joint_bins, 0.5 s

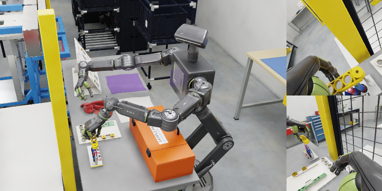R joints 76 16 -42 18 107 -84 -32, 637 -136 142, -39 64 -66, 79 60 12, 40, tips 15 19 125, 24 74 125, 7 74 125, -10 40 66, -22 39 59. L joints 87 40 -82 76 62 -66 42, 655 244 143, 0 0 -100, -100 -4 0, 28, tips 15 -24 124, 24 -67 125, 7 -67 125, -10 -43 56, -22 -42 51. Torso joints 420. Base. Camera 758 1541 1257, -23 -80 -55, -97 25 3

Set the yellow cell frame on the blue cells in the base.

128 128 128 128 128 128 128 107 128 128 128 128 128 128 128 128 128 128 128 128 128 128 128 123 129 128 129 123 133 133 35 128 128 128 128 128 128 128 128 128 128 128 128 128 128 128 128 128 128 128
